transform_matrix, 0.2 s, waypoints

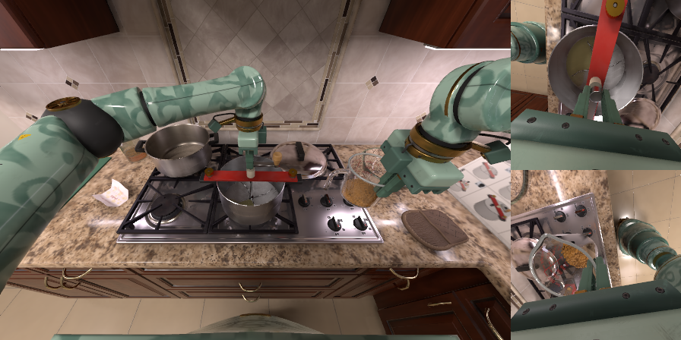R 342 -275 303, 10 0 -99, -99 -1 -10, 4. L 494 16 248, 0 -1 -100, 100 -3 0, 21. Base. Head 0 45. Camera 113 -1 593, 71 0 -71, 0 -100 0
right matrix: 0.006 -0.995 0.100 0.342 -1.000 -0.006 0.002 -0.275 -0.001 -0.100 -0.995 0.303; gripper: 0.004
left matrix: 0.026 1.000 0.001 0.494 1.000 -0.026 -0.005 0.016 -0.005 0.002 -1.000 0.248; gripper: 0.021
base: 0.000 0.000 0.000
head: 0.001 0.785

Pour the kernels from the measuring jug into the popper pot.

right matrix: 0.006 -0.994 0.110 0.342 -1.000 -0.006 0.003 -0.275 -0.002 -0.110 -0.994 0.305; gripper: 0.000
left matrix: 0.026 1.000 0.000 0.493 1.000 -0.026 -0.005 0.017 -0.005 0.000 -1.000 0.249; gripper: 0.000
